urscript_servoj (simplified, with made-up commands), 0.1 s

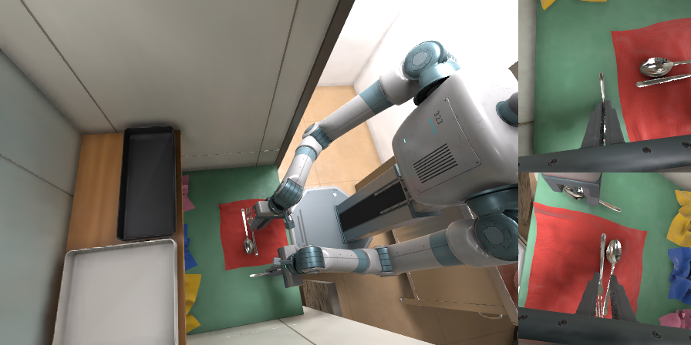R joints 27 4 -50 100 14 -91 -39, 567 71 856, 35 21 -91, 93 0 36, 20. L joints 3 3 -5 115 -3 -97 7, 530 241 818, 35 7 -93, 4 -100 -6, 4. Torso joints 848. Base. Camera 696 257 1850, -16 -38 -91, -98 13 12
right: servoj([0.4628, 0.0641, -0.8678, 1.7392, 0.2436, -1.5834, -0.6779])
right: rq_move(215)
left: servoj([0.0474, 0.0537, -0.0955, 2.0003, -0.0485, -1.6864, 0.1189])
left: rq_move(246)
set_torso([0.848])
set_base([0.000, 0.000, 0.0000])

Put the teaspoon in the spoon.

right: servoj([0.4533, 0.0424, -0.8314, 1.7336, 0.2080, -1.6184, -0.5936])
right: rq_move(209)
left: servoj([0.0587, 0.0527, -0.0957, 2.0221, -0.0484, -1.7197, 0.1171])
left: rq_move(254)
